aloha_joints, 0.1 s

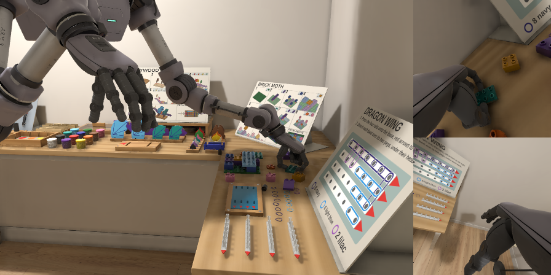R joints 7 24 133 21 -101 16, 451 -330 308, 0 0 -100, 100 0 0, 96, tips 15 -12 123, 26 105 124, 5 106 125, -16 106 122, -40 102 103. L joints 17 13 60 9 -41 6, 557 412 -3, 0 0 -100, -98 -19 0, 15, tips 15 -25 108, 23 -66 109, 5 -44 66, -12 -41 58, -27 -38 53. Torso joints 633. Base. Camera 839 -745 414, -46 85 -25, 88 48 -1
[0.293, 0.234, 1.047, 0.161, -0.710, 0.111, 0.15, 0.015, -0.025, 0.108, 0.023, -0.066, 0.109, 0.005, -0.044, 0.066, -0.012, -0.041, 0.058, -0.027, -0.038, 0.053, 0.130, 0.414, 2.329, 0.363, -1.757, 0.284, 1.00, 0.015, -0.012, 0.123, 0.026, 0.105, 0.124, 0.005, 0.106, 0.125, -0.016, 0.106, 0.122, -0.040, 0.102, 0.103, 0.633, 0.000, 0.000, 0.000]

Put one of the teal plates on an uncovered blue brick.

[0.243, 0.245, 1.182, 0.137, -0.795, 0.170, 0.00, 0.018, -0.042, 0.101, 0.022, -0.049, 0.101, 0.005, -0.044, 0.065, -0.011, -0.041, 0.057, -0.027, -0.039, 0.053, 0.131, 0.413, 2.329, 0.362, -1.758, 0.283, 1.00, 0.015, -0.012, 0.123, 0.026, 0.105, 0.124, 0.005, 0.106, 0.125, -0.016, 0.106, 0.122, -0.040, 0.102, 0.103, 0.633, 0.000, 0.000, 0.000]
